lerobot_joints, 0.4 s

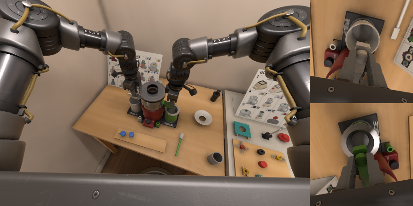R joints 103 11 -112 101 -68 9 -73, 499 -87 175, 0 1 -100, -95 30 0, 20. L joints 106 11 -123 88 -61 17 60, 564 128 175, 0 0 -100, 95 -30 0, 20. Torso joints 761. Base. Head 1 53. Camera 124 1 669, 60 1 -80, 2 -100 0
{"right_j1.pos": 102.8, "right_j2.pos": 11.1, "right_j3.pos": -111.8, "right_j4.pos": 101.1, "right_j5.pos": -68.2, "right_j6.pos": 8.6, "right_j7.pos": -73.4, "right_grip.pos": 18, "left_j1.pos": 106.4, "left_j2.pos": 10.9, "left_j3.pos": -122.8, "left_j4.pos": 88.3, "left_j5.pos": -60.9, "left_j6.pos": 16.9, "left_j7.pos": 59.6, "left_grip.pos": 18, "t1.pos": 761.4, "forward.pos": 0.0, "left.pos": 0.0, "turn_left.pos": 0.0, "pan.pos": 1.1, "tilt.pos": 53.3}

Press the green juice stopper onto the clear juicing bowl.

{"right_j1.pos": 101.7, "right_j2.pos": 10.8, "right_j3.pos": -112.4, "right_j4.pos": 100.0, "right_j5.pos": -67.7, "right_j6.pos": 7.9, "right_j7.pos": -74.2, "right_grip.pos": 9, "left_j1.pos": 105.2, "left_j2.pos": 10.6, "left_j3.pos": -123.2, "left_j4.pos": 87.2, "left_j5.pos": -60.4, "left_j6.pos": 16.3, "left_j7.pos": 59.0, "left_grip.pos": 8, "t1.pos": 761.2, "forward.pos": 0.0, "left.pos": 0.0, "turn_left.pos": 0.0, "pan.pos": 1.1, "tilt.pos": 53.3}
